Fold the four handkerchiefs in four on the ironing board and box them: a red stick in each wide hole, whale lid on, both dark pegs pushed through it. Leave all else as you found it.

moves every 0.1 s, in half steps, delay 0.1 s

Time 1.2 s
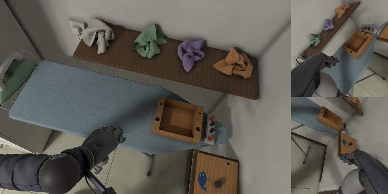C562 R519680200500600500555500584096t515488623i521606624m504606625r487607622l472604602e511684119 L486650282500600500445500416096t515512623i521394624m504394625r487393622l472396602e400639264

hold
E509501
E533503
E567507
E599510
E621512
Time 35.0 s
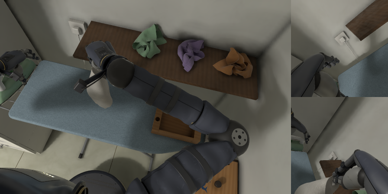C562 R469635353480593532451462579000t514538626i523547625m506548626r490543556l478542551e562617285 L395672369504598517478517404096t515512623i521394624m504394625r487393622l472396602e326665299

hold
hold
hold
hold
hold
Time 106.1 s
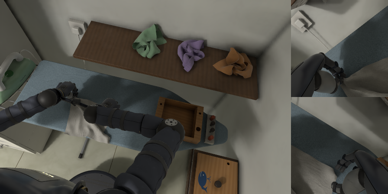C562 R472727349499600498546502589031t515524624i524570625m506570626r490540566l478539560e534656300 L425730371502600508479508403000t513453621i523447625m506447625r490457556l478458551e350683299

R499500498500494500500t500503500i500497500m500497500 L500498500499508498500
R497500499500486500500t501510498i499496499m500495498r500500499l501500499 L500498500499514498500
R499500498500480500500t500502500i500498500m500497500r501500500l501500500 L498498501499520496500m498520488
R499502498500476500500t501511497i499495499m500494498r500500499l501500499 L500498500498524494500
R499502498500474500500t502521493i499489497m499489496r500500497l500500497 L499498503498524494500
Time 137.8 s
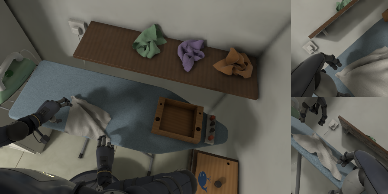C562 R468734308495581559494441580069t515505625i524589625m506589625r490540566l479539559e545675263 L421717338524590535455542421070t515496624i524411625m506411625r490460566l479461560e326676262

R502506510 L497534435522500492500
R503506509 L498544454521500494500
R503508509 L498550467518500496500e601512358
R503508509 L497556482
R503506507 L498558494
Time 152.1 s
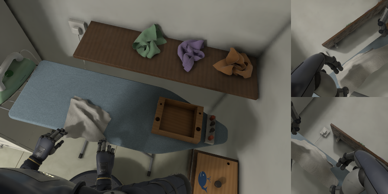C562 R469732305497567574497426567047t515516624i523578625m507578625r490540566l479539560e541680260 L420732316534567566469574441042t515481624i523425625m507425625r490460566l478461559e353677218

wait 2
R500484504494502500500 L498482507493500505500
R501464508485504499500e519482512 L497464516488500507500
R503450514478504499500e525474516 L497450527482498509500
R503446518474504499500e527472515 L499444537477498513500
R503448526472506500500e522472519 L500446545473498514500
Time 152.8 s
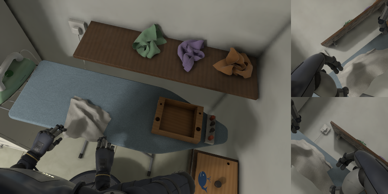C562 R469725307499576565499435576048t515516624i523578625m507578625r490540566l479539560e546675263 L419724321530576558465565433042t515481624i523425625m507425625r490460566l478461559e358676213

R503458531470506500500 L502458551471498515500
R501474536468504501500 L503476559470498516500
R501490542467504502500 L506492568469498514500e558562575
R500496551467506502500 L512498577469498514500e530568608
R498498558468506501500 L513500585469498514500e514564634
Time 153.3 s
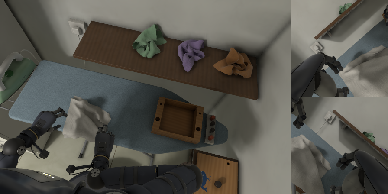C562 R470717316501592540503460591048t515516624i523578625m507578625r490540566l479539560e548669271 L420717336518592536459540418042t515481624i523425625m507425625r490460566l478461559e375690228

R498500563468504501500 L514500589471498513500e504554652
R498500565467504502500 L515500586471498515500e494538660
R498504563467504502500 L514504582471498515500e489518658
R495510562468504501500 L510512577473498514500e482500646
R495528549477502500500 L505526560480498510500e472490613
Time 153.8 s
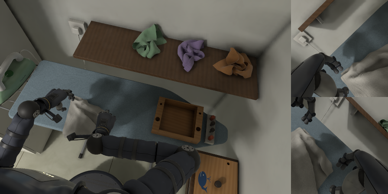C562 R469718332501599511508489599048t515516624i523578625m507578625r490540566l479539560e545663284 L424718358504599509458510410042t515481624i523425625m507425625r490460566l478461559e373698270

R494542534484500502500 L503540542487498505500e469486576
R495540521490500502500 L501538525491500503500e483490545
R499528513494502500500 L502526516494500502500e498494524
R500516506 L503514507498500501500
hold
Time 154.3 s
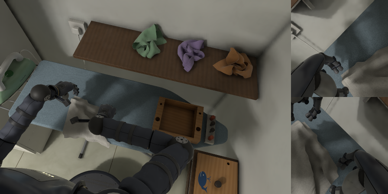C562 R468727340500600498509502600048t515516624i523578625m507578625r490540566l479539560e541664287 L424727367499600498458498409042t515481624i523425625m507425625r490460566l478461559e369696282

hold
hold
hold
R497514499500502500500 L501512502500498500500
R496526500498504501500 L501526504500496500500
R493530498498506501500 L501532504500496500500
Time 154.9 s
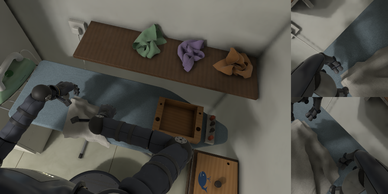C562 R468729340500600498510502599048t515516624i523578625m507578625r490540566l479539560e540665287 L424729367499600498459498409042t515481624i523425625m507425625r490460566l478461559e370696281

R493526498500506500500 L501530504500496500500
R497518499 L501520502
hold
hold
hold
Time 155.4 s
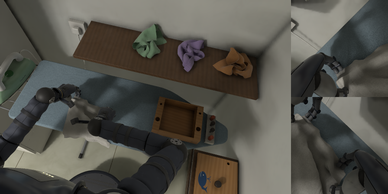C562 R467734340500600498513502599048t515516624i523578625m507578625r490540566l479539560e538667287 L425734368499600498461498408042t515481624i523425625m506425625r490460566l478461559e371696281

hold
R500502500 L500502500
hold
R499502498 L500502500
R499504498 L500504500
Rm500501501
R500504500498500501500
hold
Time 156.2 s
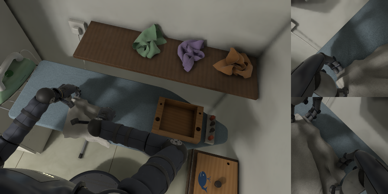C562 R467734340500600498513502599048t515515624i523578625m506578625r490540566l479539560e538668286 L425734368499600499461499408041t515481624i523425625m506425625r490460566l478461559e371696280

hold
Rt500505500i500495500m500496500 Lt500494500i500504500m500504500
Rm500495500
Rt500505500 Li500504500
Rt500505500i500496500m500495500 L499504498t500495500i500504500m500504500
Ri500496500m500496500 Lt500496500i500504500m500504501
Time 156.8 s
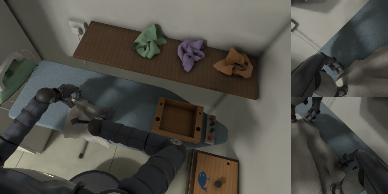C562 R467734340500600498513502599039t515520625i523574625m506574625r490540566l479539560e538668286 L425734368499600499461499408033t515476624i523429625m506428625r490460566l478461559e371696280

Rt500504500i500496500m500496500 Lt500496500i500504500
Rt500504500i500496500m500496500 Lt500495500i500504500m500504500
Rt500504500i500495500m500496500 Lt500495500i500504500m500505500
Rt500505500m500496500 L497506499t500495500i500504500m500505500
Rt500505500i500495500m500496500 Lt500495499i500504500m500505500
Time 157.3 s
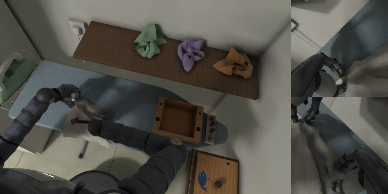C562 R467734340499600498513502599029t515526625i524571626m506568625r490540566l479539560e538668286 L425734368499600499461499408021t515471625i524435625m506434625r490460566l478461559e371696280

Rt499505500i500494500m500496500 Lt500494499i500504500m500505500
Rt499504500i500494500m500496500 L500504500i500504500m500505500
Rt500504500i500493500m500496501 Lt500496500i500505500m500505500
Rt500505499i500492499m500496500 Lt500497500i500505500m500505500
Rt500505500i500498499m500495500 Lt500497500i500505500m500505500
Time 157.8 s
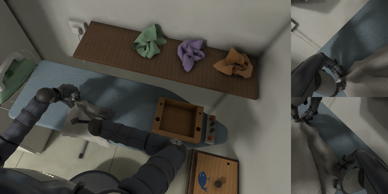C562 R467734340499600498513502599017t515533625i524567626m506562626r490540566l479539560e538667286 L425734368499600499461499408009t515465624i524441626m506441625r490460566l478461559e371696281

Rt500504500m500494500 Lt500496500i500506500m500505500
Rt500503500m500495500 Lt500496500i500506500m500505500
Rt500504500m500495500 Lt500495500i500507499m500505500
Rt500504500m500495500 Lt500495500i500507499m500505500
Rt500505500m500495500 Lt500494500i500507499m500506500
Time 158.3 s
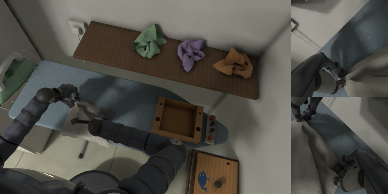C562 R467734340500600498513502599008t515538625i524565625m507556626r490540566l479539560e538667286 L425734368499600499461499408000t515462625i524447626m507447626r490460566l478461559e371696280

Rt500506500m500500499 Li499504499m500504499
Rt500506499 Lt501485495i497506498m499507497r500499499
Rt500506499 Lt502474489i495511495m498512493r500500497l501499498
Rm500499500 L498504501t504466484i495516493m498516491
Rt501511495i499495499m499494498r500500499l500500499 Lr500500497l501499497
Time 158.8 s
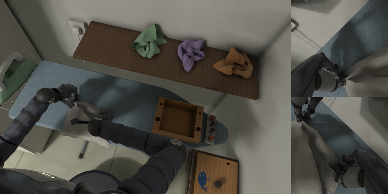C562 R467734339499600497513503599003t515543625i524565625m507555625r490540566l479539560e538668286 L425734368499600499461498408000t514461625i523450626m505449626r490460564l479461558e371696280

Rt502521490i498490497m499489495r500500497l500500497 L499504503i497516493r500500497
Rt503527486i498487496m499486493l501500497 Li499517493r500500497l500500498
Rt502520489m499489494r500500497 Lr500500497l500500498
Rr500500497l501501498 L500504500i495514494r500500497l500500498
Rl501500498 Lt504467485l500499498
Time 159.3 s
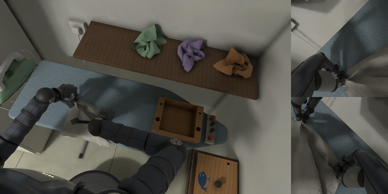C562 R467735339500600497513503599000t518553621i523560624m506550623r490540563l479539557e538668286 L424734368499600498461498408000t514461625i525452625m505451625r490460560l479460554e371696281

R500504500t501516491r500500497l500500498 Lr500499498l500499498
Rr500500497l500500498 Lr500499498l500499498
Rm500496498l500500498 L498502501i496514493
R501500502t498490505i500501502m501505505r500500506l500500506 Lr499499499l500499499
Rt498492504i500499501m501504505 L501500502i496515493
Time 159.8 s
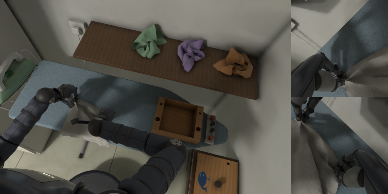C562 R467734339499600497513503599000t517554620i523561624m505545620r490540559l479540553e538668286 L425734368499600498461498408000t513460625i522450626m505451625r491459557l478459552e371696281

Rt498494504i500498501m501503505 L501500502r499499499
Ri500496500m501500502 Lr500498499
Ri500495500
Rt498497501i500493500m501503501
R497496499498498501500t497484500i500499499m501515501 L500498500501504497500
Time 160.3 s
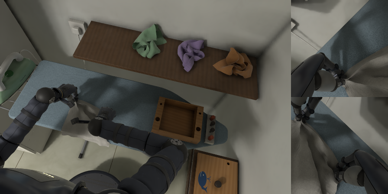C562 R467734340499600498513502599000t518549624i524559626m506545624r490540566l479539560e538667286 L425734368499600498461498408000t514460625i524451625m505451626r490457556l478458551e371696281

R497484499494496500500t497475500i500510499m501519501 L498492501502512493500
R501474502492494501500t497474500i500514499m501521502 L496488501503518490500
R501470502492494501500i500514500m499517501 L497486503505518490500
R500478500494496500500i500507500m499510500 L496490501504512492500
L498496501501506497500
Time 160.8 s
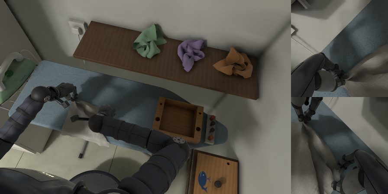C562 R467729339499600492509508599032t515523625i524571625m507569626r490540566l479539560e539664288 L424732368506600501450503413000t514460625i524451625m505451626r490457556l478458551e365695282

hold
R500500500
hold
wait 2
R499504498500498500500
R501510497500496500500
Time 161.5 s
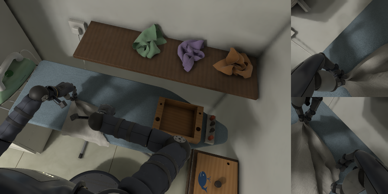C562 R467728339499600491508509599036t515521625i524572625m506572625r490540566l479539560e540664288 L424732369506600501449504414000t514460625i524451625m505451626r490457556l478458551e365695282

R504512499500496500500
R504512499500496500500
R502510499498496501500
R502510499498496501500
R502512499500496500500
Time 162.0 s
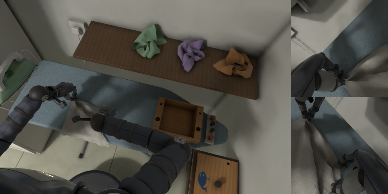C562 R467732339499600490504510599036t515521625i524572625m506572625r490540566l479539560e540664287 L424732369506600501449504414000t514460625i524451625m505451626r490457556l478458551e365695282

R501512497500496500500
R501510497500496500500
R502508499
hold
hold
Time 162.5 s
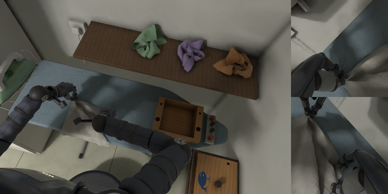C562 R468734339499600491501509600036t515521625i524572625m506572625r490540566l479539560e540665287 L424732368506600501449504414000t514460625i524451625m505451626r490457556l478458551e365695282

R504502505497500499500 L501500504
R507502512 L501500508
R510504522e502488510 L500500513501500497500
R514504527 L500500517
R516504532i500503501 L501500519502500499500
R514504533m501502501 L503500520502500499500
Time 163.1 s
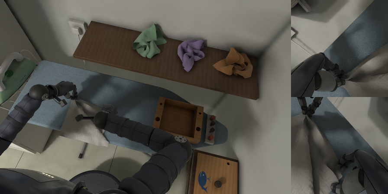C562 R470734343500599490501510599034t515521625i524569625m506571625r490540566l479539560e540663289 L424731371507600501449505414000t514460625i524451625m505451626r490457556l478458551e365694284

R515504535i500505501 L503500520
R515504535 L503500520
R515506535i500506501m500503501 L503500520502500499500
R515506535i500506501 L503500520
R515506535i500507502m500504502 L501500521
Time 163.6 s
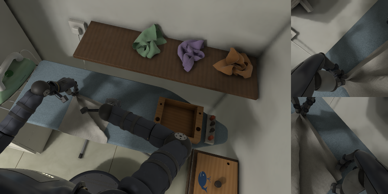C562 R473734352500599490501510599034t515521625i523569625m507570625r490540566l479539560e540661291 L425731376508600502449506414000t514460625i524451625m505451626r490457556l478458551e367693288

R515506535 L502502523502500499500
R516506537497500499500i501508502e493488515 L504502522
R516508537i501508501m499504501e492488518 L504500522
R513508536 L504500522
R513508536 L503502520502500499500
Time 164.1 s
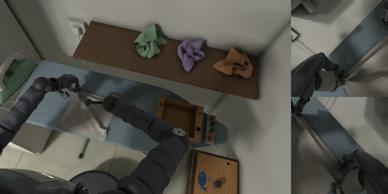C562 R476734361500599489500511599035t515521625i523570626m506572626r490540566l479539560e538659295 L426731382508600503449507414000t514460625i524451625m505451626r490457556l478458551e369692293

R514508537i501508501 L503500520
R513508536 L503502520
R512508532i501508501 L505502519
R510508528i501508500m500503500 L504502518
R508508521 L502502512
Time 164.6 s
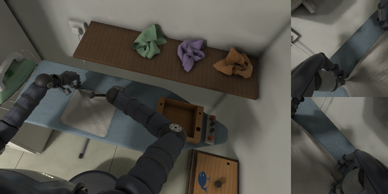C562 R479734370500599489500511599036t515521625i524571626m506573626r490540566l479539560e535658298 L427731387509600504449508414000t514460625i524451625m505451626r490457556l478458551e371691296

R506508515i500508500 L501500508
L502500506501500497500
Rm500501501
L501502502500500500500
Rt501505499i500501500m500499500l500500499
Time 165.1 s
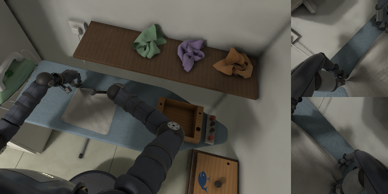C562 R479734372500599489501511599037t515521625i524573625m506574625r490540566l479539560e534658299 L427731388510599505449509414000t514460625i524451625m505451626r490457556l478458551e371691297

R503508501500502500500t501511498i500496500m500496499r500501498l500500498
R501508502500506500500t501516496i499493499m500494498r500500497l501500497
R498506501499512498500t501512497
R497506499499518498500t500504500m500497500r500500497l501500497
R495506498502522499500t500498502i500498501m500500501r500500497
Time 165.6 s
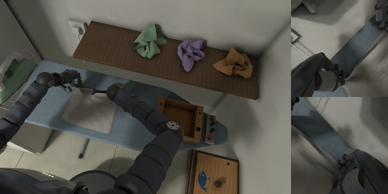C562 R479734373500600490507510599017t516536621i523569624m506568623r490540563l479539557e532659299 L427732388509599505449509414000t514460625i524451625m505451626r490457556l478458551e371691297

R495506498502524499500t499495502i500500501l500500498
R497506497502522499500i500500501m500500501r500501498l500500498e484508504
R497508497504520499500i501500500l500501499 L498500501
R499510496506518498500r499501500
R499510496507510497500t500498500r499500502l500500501
